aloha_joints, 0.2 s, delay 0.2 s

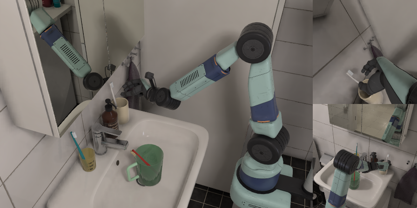R joints 16 19 16 118 50 -39 38, 612 -85 159, 90 17 -40, 18 -98 -2, 26, tips 15 26 124, 23 68 125, 6 67 126, -10 40 66, -21 39 60. Camera 110 919 1015, 26 -72 -64, -94 -34 0
[0.276, 0.328, 0.285, 2.065, 0.877, -0.672, 0.658, 0.27, 0.015, 0.026, 0.124, 0.023, 0.068, 0.125, 0.006, 0.067, 0.126, -0.010, 0.040, 0.066, -0.021, 0.039, 0.060]

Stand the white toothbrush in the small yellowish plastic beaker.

[0.266, 0.363, 0.285, 2.033, 0.882, -0.686, 0.653, 0.28, 0.016, 0.026, 0.125, 0.023, 0.068, 0.125, 0.006, 0.067, 0.126, -0.010, 0.041, 0.065, -0.021, 0.039, 0.060]
